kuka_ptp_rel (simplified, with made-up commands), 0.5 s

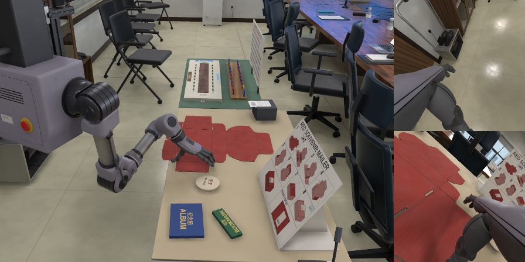R joints 7 -7 101 -41 -92 56, 451 -329 791, -5 -2 -100, 42 -91 0, 96, tips 15 -37 107, 29 133 104, 5 134 105, -19 133 101, -45 125 81. L joints 35 33 73 20 -103 64, 535 540 874, -6 -43 -90, -24 -87 43, 96, tips 15 38 107, 29 -132 105, 5 -133 106, -19 -133 102, -45 -124 83. Torso joints 396. Base. Camera -718 -944 1664, 78 40 -47, 46 -89 1

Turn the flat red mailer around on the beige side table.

R: PTP_REL {A1 -0.94, A2 0.17, A3 -2.17, A4 0.23, A5 2.37, A6 1.97}
L: PTP_REL {A1 -0.05, A2 0.07, A3 0.05, A4 0.06, A5 -0.01, A6 0.00}
